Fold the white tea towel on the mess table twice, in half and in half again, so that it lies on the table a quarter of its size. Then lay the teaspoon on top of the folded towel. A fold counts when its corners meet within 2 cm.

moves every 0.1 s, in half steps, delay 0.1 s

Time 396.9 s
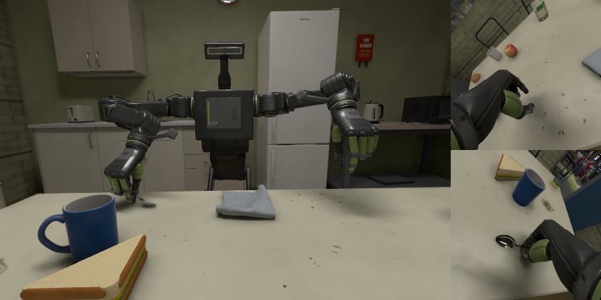C510 R434554377500600500469500405000t513540624i517549625m506545563r490542557l478541551e388494454 L572529368499600499500501600015t515474624i515432626m507456575r490459566l478461559e618481455

Rt500498500i499502501
Rt500496500i499504501
Rt501491500i499512501m500500503r500500502l500500502
Rt501495500m500500506r499500504l501499504
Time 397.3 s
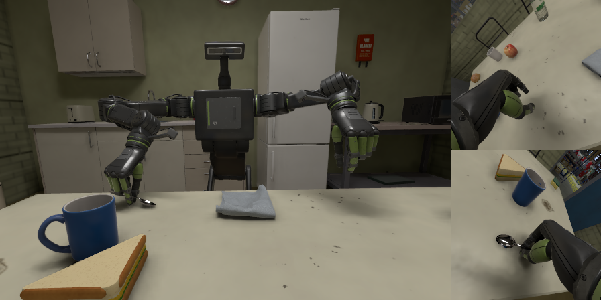C510 R434554377500600500469500405000t513537625i517550625m506544564r491540558l478540552e388494454 L572529368499600499500501600015t515474624i515432626m507456575r490459566l478461559e618481455

Rt501497500m500500506r500499504
Ri499504499m500498504r500498503l500500503
Rt501501500m500499504r500500502l500500503
Rm500500502r500500502l500500502
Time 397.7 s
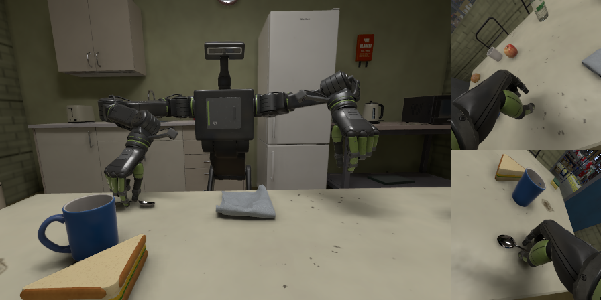C510 R434554377500600500469500405006t514531625i516561626m506543570r491539562l479540556e388494454 L572529368499600499500501600015t515474624i515432626m507456575r490459566l478461559e618481455

Rm500500502l500500502
Rm500501502r500500502l500500501
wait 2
Ri500499500r500501501
R502496500
R504496500
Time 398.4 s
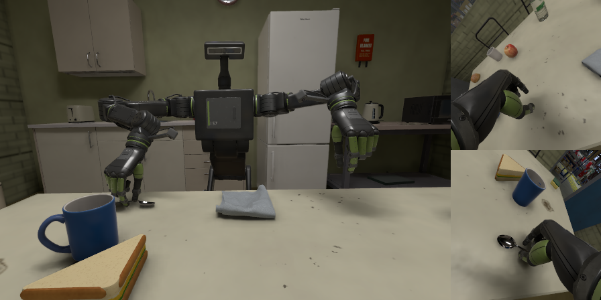C510 R434554377500600500469500405005t515532625i515562625m506544574r490540565l478540559e388494454 L572529368499600499500501600015t515474624i515432626m507456575r490459566l478461559e618481455

R506494500
hold
hold
hold
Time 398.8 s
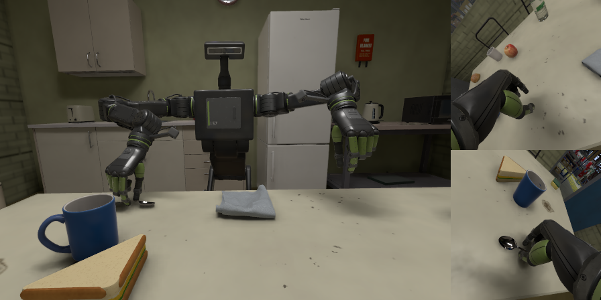C510 R435554377500600500469500405005t515532625i515561625m506544574r491540566l478540559e388493453 L572529368499600499500501600015t515474624i515432626m507456575r490459566l478461559e618481455

hold
hold
R498498500
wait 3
R500498504498492498500t500506499i500496500
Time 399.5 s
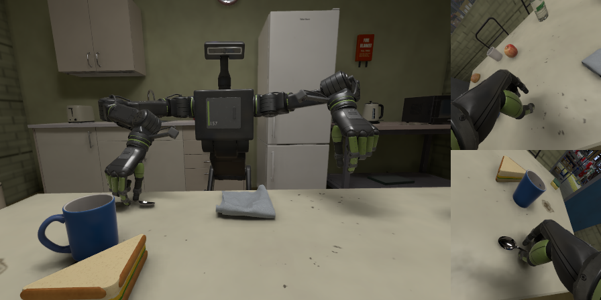C510 R435554377500600500469500405005t515532625i515561625m506544574r491540566l478540559e388493453 L572529368499600499500501600015t515474624i515432626m507456575r490459566l478461559e618481455

R500498506498488498500
R500498506500492500500t500506500i500496500
Rt500504500i500495500
Rt500503500
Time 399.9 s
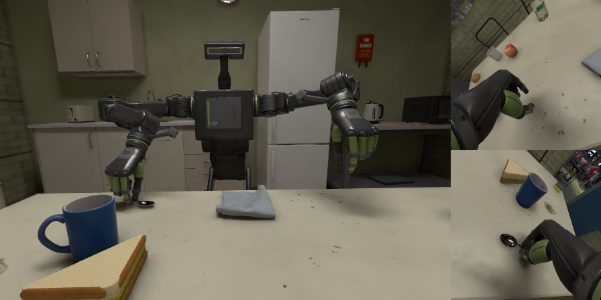C510 R435554378500600500474500403000t515538624i516557625m506544574r491540566l478540559e387494455 L572529368499600499500501600015t515474624i515432626m507456575r490459566l478461559e618481455

Rt500501500i500498500
Rt501505498i501496498m500500499r500500499
Rt501508497i501493497m500500497r500500497l501500498
hold
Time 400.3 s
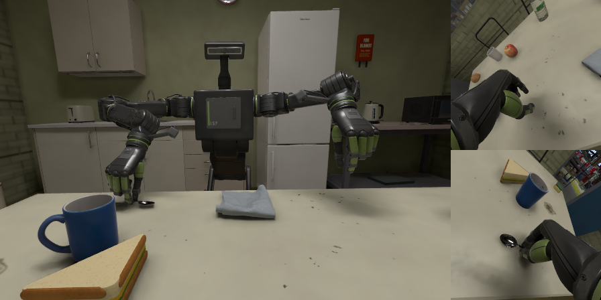C510 R435554378500600500474500403000t515539624i516555625m506544574r491540565l478540559e387493455 L572529368499600499500501600015t515474624i515432626m507456575r490459566l478461559e618481455

Ri501493498m500500497r500500497l501500497
Rm500500497r499500497
Rm500500497l500500498
Rm500500497r500500497l500500498
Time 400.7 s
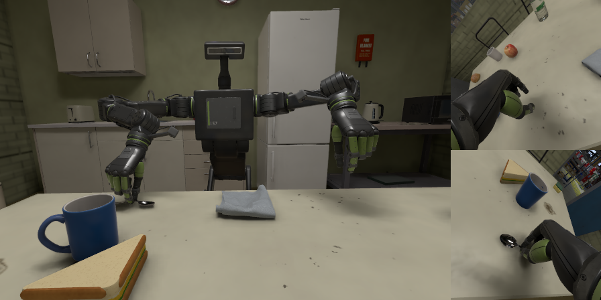C510 R435553377500600500474500403000t514541623i516554625m506544569r490540561l479540556e387493455 L572529368499600499500501600015t515474624i515432626m507456575r490459566l478461559e618481455

hold
Rm500500497r500501498l500501498
Rm500500497
Rr500501499
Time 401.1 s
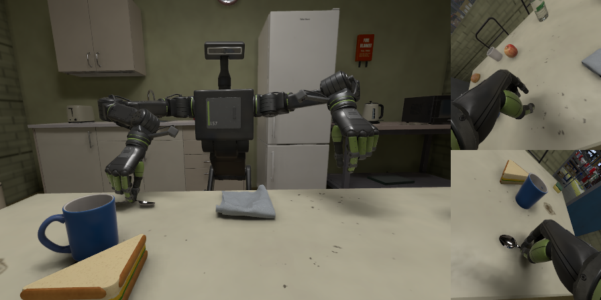C510 R435553377500600500474500403000t514542623i517552625m506544566r490541559l479540554e387493455 L572529368499600499500501600015t515474624i515432626m507456575r490459566l478461559e618481455

Rm500501499r500501499l500501499
R498498502
R498494502r499501499
R498488502
R500484502
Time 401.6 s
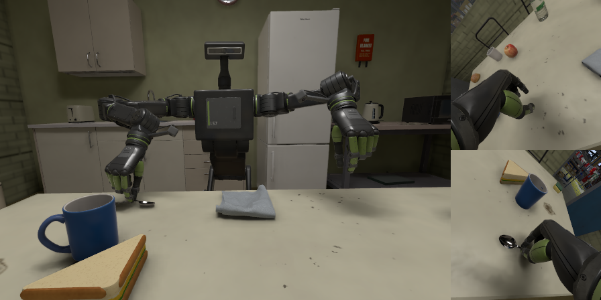C510 R435553377500600500474500403000t514542623i517553625m506545565r490542558l478542552e387493455 L572529368499600499500501600015t515474624i515432626m507456575r490459566l478461559e618481455

R500480502t501501501i500498500m500499509r500498509l501497507
R500482502
R500488500t501500501i500498500
Rt501504499i501495499m500500502r500500501l500500501
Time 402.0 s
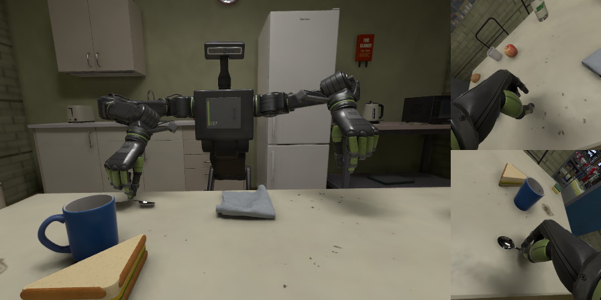C510 R435550378500600500474500403000t514541624i516553626m507544572r490540564l479539558e387492455 L572529368499600499500501600015t515474624i515432626m507456575r490459566l478461559e618481455

Rt501507497i501492497m500500497r500500497l500501498
Ri501492497l501500497
Rt501504499i501495499m500500497r500500497l501501497
Rm500500497r500500497l501501498
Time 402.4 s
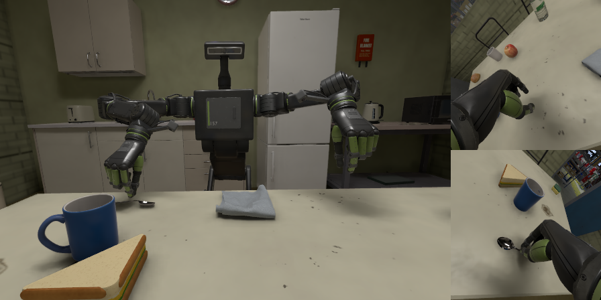C510 R435549377500600500474500403000t514542624i517552625m507544571r490540564l479539557e387491455 L572529368499600499500501600015t515474624i515432626m507456575r490459566l478461559e618481455

Rt501503499i501497499l500500499
Rt501494501i499509502l500500499
Rt501479503i498528503m500500502r500500501
Rt499462502i498543501m500500504r500500502l501500502
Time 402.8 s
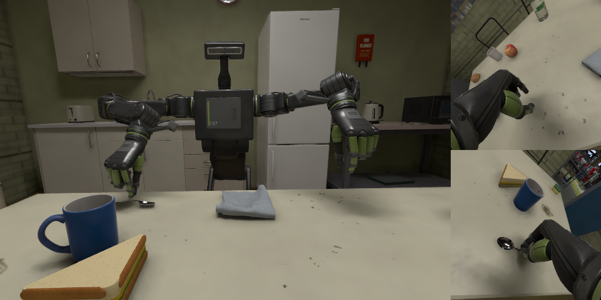C510 R435549377500600500474500403000t514539624i517552626m507544568r490540561l479539555e387491455 L572529368499600499500501600015t515474624i515432626m507456575r490459566l478461559e618481455

Rt500456498i499541497m500500505r500501504l500500504
Rt501467496i500527496m500500502
Rt501481496i500518496m500500502r500500502l500500502
Rr500500502
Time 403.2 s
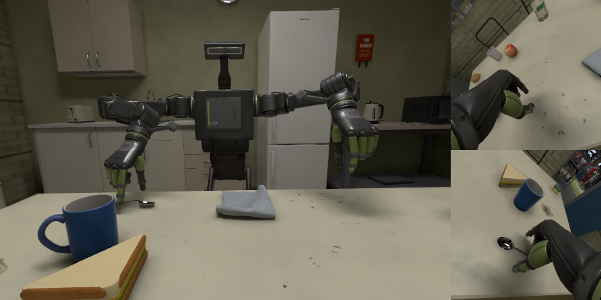C510 R435549377500600500474500403059t515496625i515594627m507544573r490540564l478539558e387492455 L572529368499600499500501600015t515474624i515432626m507456575r490459566l478461559e618481455

Rl501500501
Rt500510501i500491500
R498498502t500511501i500488501
Rt500514501i500488499
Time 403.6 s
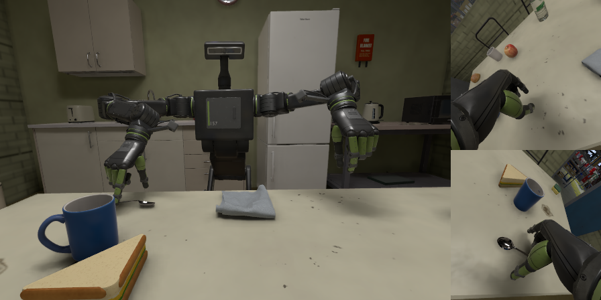C510 R435549377500600500474500403068t515490624i515601625m507544574r490540566l479539560e387492455 L572529368499600499500501600015t515474624i515432626m507456575r490459566l478461559e618481455

R498498502500498500500t500511496i500489489
Rt500512489i501488483
R498500502t501512483i501490485
R498500504500498500500t501509486i501491492
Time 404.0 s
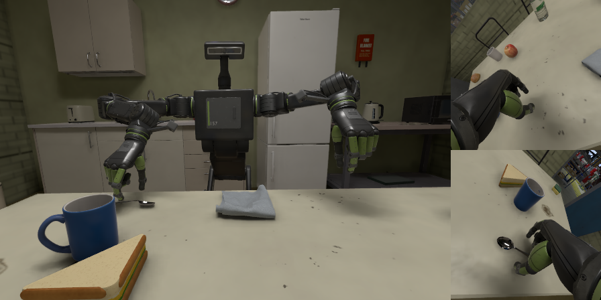C510 R435549377500600500475500403040t515508621i515582616m507544574r490541566l479539560e387492455 L572529368499600499500501600015t515474624i515432626m507456575r490459566l478461559e618481455

Rt501512492i501490498
Rt500511497i501489499
R498498502t501511499i501490500
R498498502500498500500t501508500i501495500
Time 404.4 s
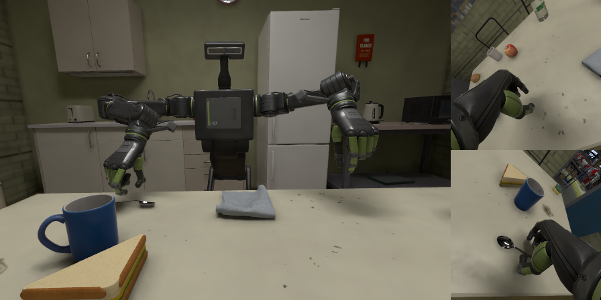C510 R435549378500600500476500403020t517522607i517569608m507544574r490541566l479539560e386492455 L572529368499600499500501600015t515474624i515432626m507456575r490459566l478461559e618481455

Rt501505500i501496500
R498500502t500504500i500498500
Rt500498499i501494498m500500499r500500499l500500499
R498498502500498500500i500499500m499500500l500499500
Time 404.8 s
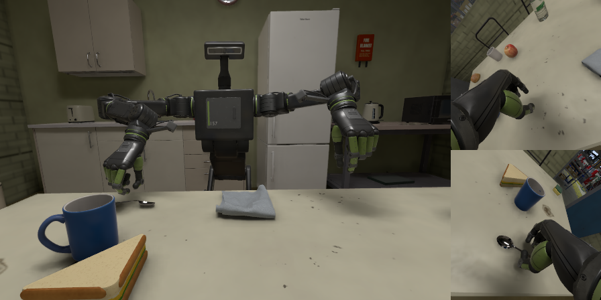C510 R435550378500600500477500403008t518530607i518563608m507544574r490541566l479539560e386492455 L572529368499600499500501600015t515474624i515432626m507456575r490459566l478461559e618481455

R498498502t500501499i500497499
Rt501510496i501493496m500500498r500500498l500500498
R498500504t500501500i500501500m500500501r500500501l500501500
R498500504498498500500t500500501i499504501r500500501
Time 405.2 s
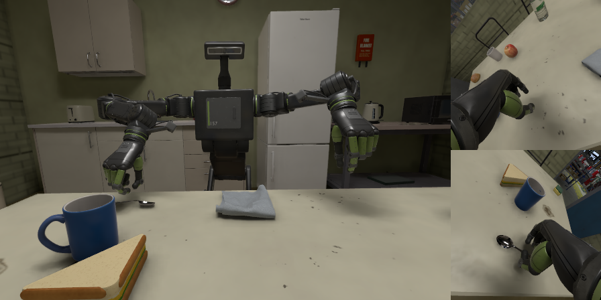C510 R434550378500600500478500403005t518532605i518559606m506543573r490540565l479539559e386492456 L572529368499600499500501600015t515474624i515432626m507456575r490459566l478461559e618481455

Rl500500501
R498498502500498500500
hold
R498498502
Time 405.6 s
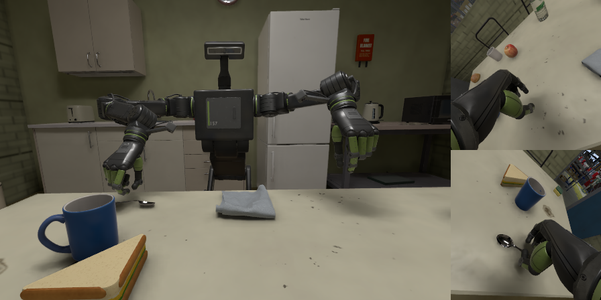C510 R434550378500600500479500402007t518532606i518562607m506544575r490540566l478539559e385492456 L572529368499600499500501600015t515474624i515432626m507456575r490459566l478461559e618481455

hold
R498498502500498500500
hold
hold
hold
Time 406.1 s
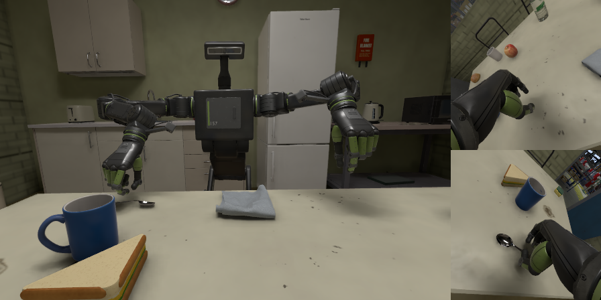C510 R434550378500600500480500402007t518532606i518563607m506544575r490540566l478539559e385492456 L572529368499600499500501600015t515474624i515432626m507456575r490459566l478461559e618481455

R502512502
R502524502
R502526502
R502522502
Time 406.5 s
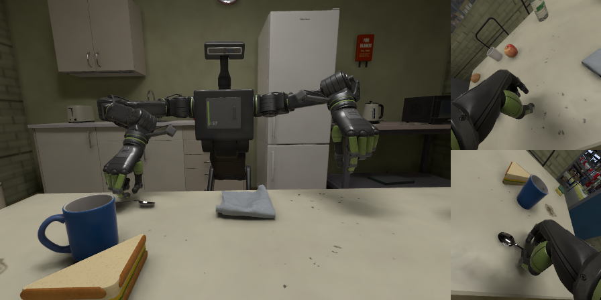C510 R434553378500600500480500402007t518532606i518563607m506544575r490540566l478539559e386493456 L572529368499600499500501600015t515474624i515432626m507456575r490459566l478461559e618481455

R500520502
R500516500
R500510502
R500502502
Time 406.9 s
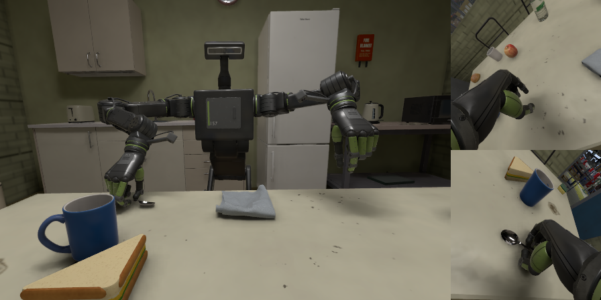C510 R434558378500600500480500402007t518532606i518563607m506544575r490540566l478539559e386495456 L572529368499600499500501600015t515474624i515432626m507456575r490459566l478461559e618481455

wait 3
Rt500505500i501496500
hold
Ri500496500
Ri500496500
